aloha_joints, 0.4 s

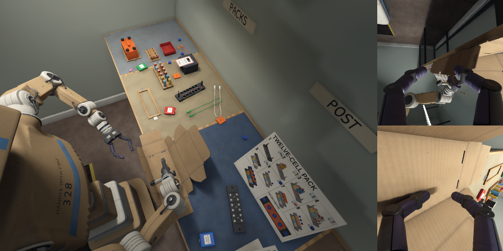R joints 38 6 -35 63 -63 -26 10, 435 9 883, 13 67 -73, -2 74 68, 36, tips 0 -25 145, 0 27 147. L joints 9 63 -61 115 -12 5 -58, 269 158 904, 31 -82 -48, 93 36 0, 46, tips 0 32 146, 0 -31 147. Torso joints 602. Base. Camera 382 -319 1869, 24 44 -86, 90 -43 3
[0.161, 1.103, -1.066, 2.001, -0.203, 0.093, -1.015, 0.36, 0.000, 0.032, 0.146, 0.000, -0.031, 0.147, 0.662, 0.113, -0.619, 1.096, -1.103, -0.460, 0.171, 0.28, 0.000, -0.025, 0.145, 0.000, 0.027, 0.147, 0.602, 0.000, 0.000, 0.000]

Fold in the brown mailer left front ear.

[0.531, 1.059, -1.060, 1.786, -0.668, 0.234, -0.990, 0.37, 0.000, 0.032, 0.147, 0.000, -0.031, 0.147, 0.656, 0.114, -0.623, 1.082, -1.093, -0.454, 0.157, 0.42, 0.000, -0.042, 0.149, 0.000, 0.028, 0.147, 0.602, 0.000, 0.000, 0.000]
